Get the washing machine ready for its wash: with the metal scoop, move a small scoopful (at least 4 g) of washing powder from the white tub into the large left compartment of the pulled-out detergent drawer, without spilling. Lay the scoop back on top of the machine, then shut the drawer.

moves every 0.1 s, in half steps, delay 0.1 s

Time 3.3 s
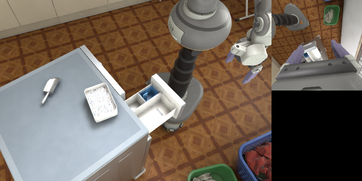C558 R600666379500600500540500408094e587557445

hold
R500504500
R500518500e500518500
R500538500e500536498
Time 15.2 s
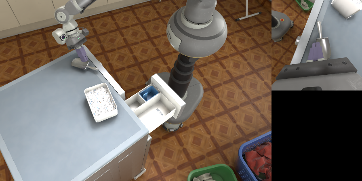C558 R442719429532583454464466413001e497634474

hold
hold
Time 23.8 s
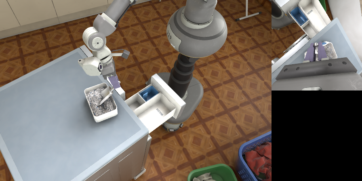C558 R486698380529593478518472406014e524603443

R521516514501488551500
R521516512499490551500
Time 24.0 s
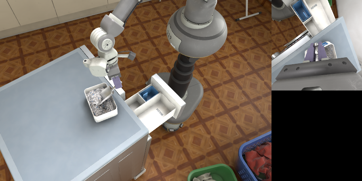C558 R488699380518597482526477406014e529598442

R521516512497492552500
R521516512497492552500
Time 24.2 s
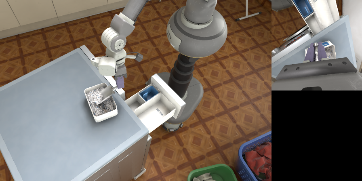C558 R489701382503598481532481407014e535593442

R519514510497494552500
R514510507495496552500
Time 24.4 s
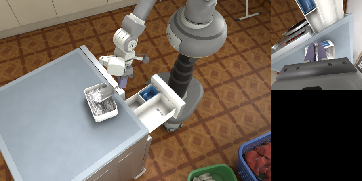C558 R491702382489597480537486408014e541589440

R509504504493498553500
R504500501491498551500
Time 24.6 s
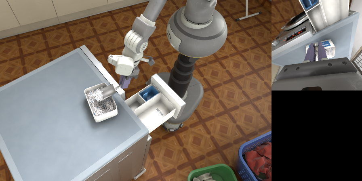C558 R492703383475594479540490409014e548587437

R500496500489500552500
R496494499487500552500
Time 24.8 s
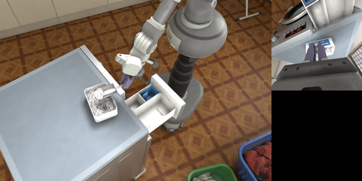C558 R493704383461589476542494409014e557587433

R491488496485502551500
R487484495483502551500e604556432
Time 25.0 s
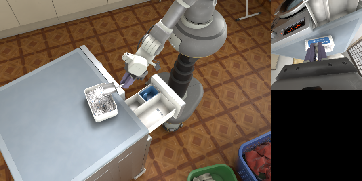C558 R492703383449582473543496410014e567589427

R485482495483502545500e584556444
R485484497486502538500e564552455
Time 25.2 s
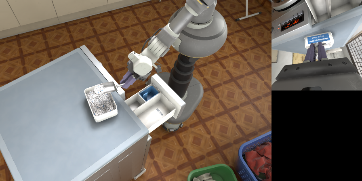C558 R492702383439573469543498410014e576593421

R491488498491500525500e543536470
Re523522483
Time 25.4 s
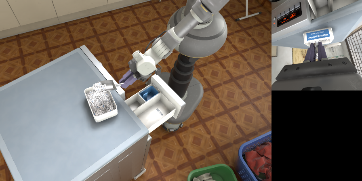C558 R491701383431563466543499410014e581597417

hold
R500500500498500500500
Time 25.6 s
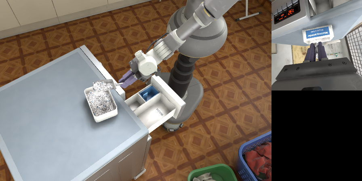C558 R490700382427559465543499410014e584599416

R500500500
hold
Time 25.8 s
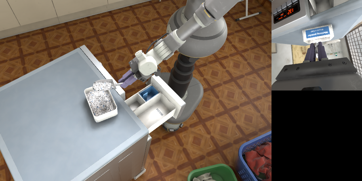C558 R490700382427559464543499410014e584600415

hold
hold
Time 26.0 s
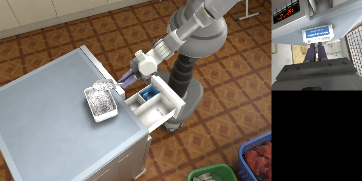C558 R490700382427559464543499410014e584600415

hold
hold
